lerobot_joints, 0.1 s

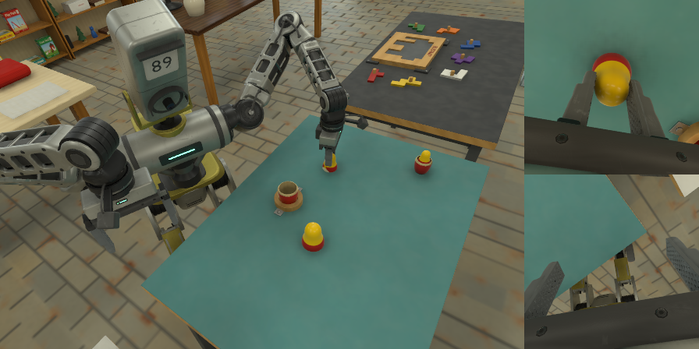R joints 148 32 -115 92 -43 98 -126, 377 -143 257, 0 0 -100, 0 -100 0, 110. L joints 37 133 -46 135 115 -68 51, 212 418 42, 0 0 -100, 65 -76 0, 33. Torso joints 237. Base. Camera 830 -72 730, -67 28 -69, 46 88 -10
{"right_j1.pos": 147.5, "right_j2.pos": 31.5, "right_j3.pos": -114.7, "right_j4.pos": 92.4, "right_j5.pos": -42.8, "right_j6.pos": 98.4, "right_j7.pos": -126.4, "right_grip.pos": 100, "left_j1.pos": 37.3, "left_j2.pos": 133.0, "left_j3.pos": -46.1, "left_j4.pos": 135.0, "left_j5.pos": 114.8, "left_j6.pos": -67.6, "left_j7.pos": 50.9, "left_grip.pos": 30, "t1.pos": 237.5, "forward.pos": 0.0, "left.pos": 0.0, "turn_left.pos": 0.0}

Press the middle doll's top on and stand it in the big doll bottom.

{"right_j1.pos": 147.4, "right_j2.pos": 31.6, "right_j3.pos": -114.7, "right_j4.pos": 92.5, "right_j5.pos": -42.8, "right_j6.pos": 98.3, "right_j7.pos": -126.4, "right_grip.pos": 100, "left_j1.pos": 38.9, "left_j2.pos": 132.4, "left_j3.pos": -44.3, "left_j4.pos": 132.8, "left_j5.pos": 116.4, "left_j6.pos": -71.3, "left_j7.pos": 45.4, "left_grip.pos": 21, "t1.pos": 238.4, "forward.pos": 0.0, "left.pos": 0.0, "turn_left.pos": 0.0}
